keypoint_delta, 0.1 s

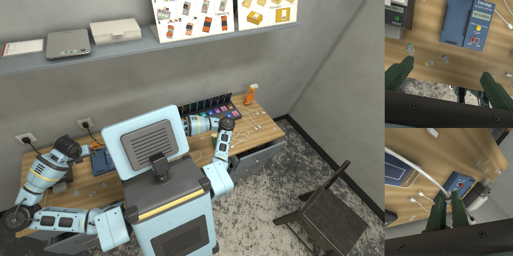R -184 1049 667, -67 71 -22, -19 -44 -88, 10. L -515 933 497, -10 97 23, 92 0 40, 110. Base. Camera 2036, 5 78 62, 100 -6 0

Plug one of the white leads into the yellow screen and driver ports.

R504469508505500488504507510 L500500500 B500500500
